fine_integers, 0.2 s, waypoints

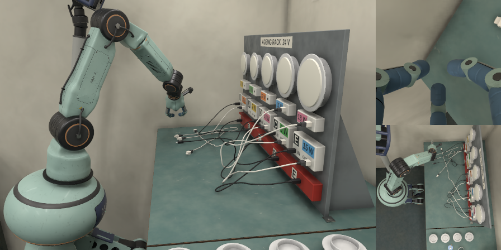R 332 416 909, 4 70 -71, 3 -71 -70, 23, tips 0 -20 146, 17 10 146, -17 10 146. Base. Camera 308 -961 1252, 5 96 -29, 100 -7 -4
33216,41604,90878,-23628,-147,-598,2335,0,-1966,14629,1730,957,14631,-1706,965,14634,0,0,0

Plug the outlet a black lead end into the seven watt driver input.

33256,41572,90879,-23619,-144,-589,2349,0,-1989,14638,1760,965,14643,-1735,973,14645,1107,-2854,0
